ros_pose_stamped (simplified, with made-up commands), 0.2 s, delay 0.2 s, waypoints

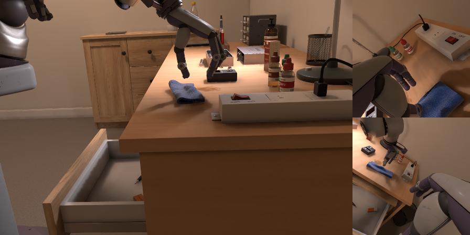R 486 177 946, 8 11 -99, 62 77 14, 106, tips 16 -12 136, 28 115 137, 6 116 138, -18 116 134. L 548 542 807, 1 -3 -100, -62 -79 2, 39, tips 16 -24 137, 25 -79 138, 5 -80 138, -14 -80 134. Camera 1140 126 942, -81 48 -32, 52 85 -5
right_pose: {position: {x: 0.4864, y: 0.1771, z: 0.9456}, orientation: {x: 0.330, y: 0.942, z: 0.065, w: 0.020}}
right_gripper: {position: 0.1056}
right_thumb: {thumb_x: 0.0164, thumb_y: -0.0122, thumb_z: 0.1357}
right_index: {index_x: 0.0284, index_y: 0.1147, index_z: 0.1373}
right_middle: {middle_x: 0.0055, middle_y: 0.1158, middle_z: 0.1379}
right_ring: {ring_x: -0.0176, ring_y: 0.1158, ring_z: 0.1339}
left_pose: {position: {x: 0.5480, y: 0.5423, z: 0.8066}, orientation: {x: 0.945, y: -0.327, z: 0.007, w: 0.013}}
left_gripper: {position: 0.0393}
left_thumb: {thumb_x: 0.0164, thumb_y: -0.0236, thumb_z: 0.1367}
left_index: {index_x: 0.0250, index_y: -0.0794, index_z: 0.1380}
left_middle: {middle_x: 0.0055, middle_y: -0.0796, middle_z: 0.1376}
left_ring: {ring_x: -0.0144, ring_y: -0.0800, ring_z: 0.1340}

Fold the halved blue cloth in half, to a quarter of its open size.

right_pose: {position: {x: 0.4866, y: 0.1771, z: 0.9455}, orientation: {x: 0.336, y: 0.939, z: 0.066, w: 0.021}}
left_pose: {position: {x: 0.5504, y: 0.5491, z: 0.8112}, orientation: {x: 0.885, y: -0.464, z: 0.009, w: 0.020}}
left_gripper: {position: 0.0421}
left_thumb: {thumb_x: 0.0163, thumb_y: -0.0215, thumb_z: 0.1367}
left_index: {index_x: 0.0250, index_y: -0.0806, index_z: 0.1380}
left_middle: {middle_x: 0.0055, middle_y: -0.0808, middle_z: 0.1376}
left_ring: {ring_x: -0.0144, ring_y: -0.0808, ring_z: 0.1340}
